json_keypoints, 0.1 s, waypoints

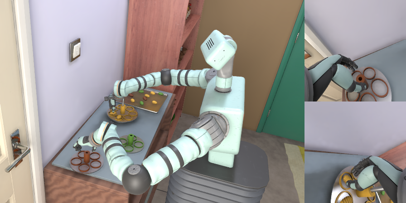R 588 -175 66, 0 1 -100, 60 -80 -1, 23, tips 13 21 105, 17 56 106, 3 56 105. L 551 209 86, 7 -36 -93, -98 -21 0, 45, tips 13 -10 104, 18 -68 106, 4 -68 105. Base. Camera 94 1142 948, 18 -85 -50, -95 -27 12
{"right": {"points": [588.1, -175.6, 185.8, 574.9, -157.9, 65.9, 600.9, -192.2, 65.7], "thumb": [12.9, 20.8, 104.7], "index": [17.2, 56.4, 105.8], "middle": [2.9, 56.5, 105.4]}, "left": {"points": [542.0, 251.5, 197.5, 519.1, 201.8, 85.8, 582.7, 215.6, 85.6], "thumb": [12.9, -10.3, 104.4], "index": [18.1, -67.9, 105.6], "middle": [3.8, -67.9, 105.0]}, "base": [0.0, 0.0, 0.000]}

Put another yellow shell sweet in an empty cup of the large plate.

{"right": {"points": [588.5, -175.2, 195.1, 575.6, -158.1, 75.3, 600.6, -191.1, 75.0], "thumb": [12.3, 22.5, 104.7], "index": [17.2, 57.1, 105.8], "middle": [3.0, 56.9, 105.5]}, "left": {"points": [541.8, 250.1, 197.5, 518.7, 201.2, 85.6, 582.6, 214.7, 85.5], "thumb": [12.9, -10.4, 104.4], "index": [18.1, -68.6, 104.8]}, "base": [0.1, -0.3, 0.000]}
